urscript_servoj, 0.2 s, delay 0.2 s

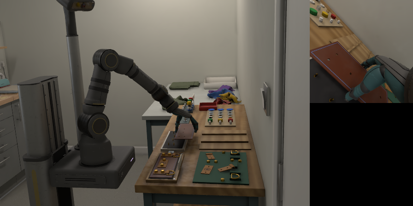R joints -49 11 -2 120 -56 32 92, 405 271 55, 4 3 -100, 100 1 4, 78, tips 13 -7 104, 17 83 106, 3 82 105. Torso joints 525. Base. Camera 585 -1309 546, -19 96 -22, 98 19 -6
servoj([-0.8525, 0.1964, -0.0322, 2.0872, -0.9851, 0.5535, 1.6065])
rq_move(10)
set_thumb([0.013, -0.007, 0.104])
set_index([0.017, 0.083, 0.106])
set_middle([0.003, 0.082, 0.105])
set_torso([0.525])
set_base([0.000, 0.000, 0.0000])

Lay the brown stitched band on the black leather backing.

servoj([-0.9188, 0.1046, -0.0027, 2.2450, -1.0658, 0.5782, 1.7791])
rq_move(56)
set_thumb([0.012, -0.001, 0.106])
set_index([0.017, 0.082, 0.107])
set_middle([0.003, 0.078, 0.105])
set_base([0.000, 0.000, -0.0001])
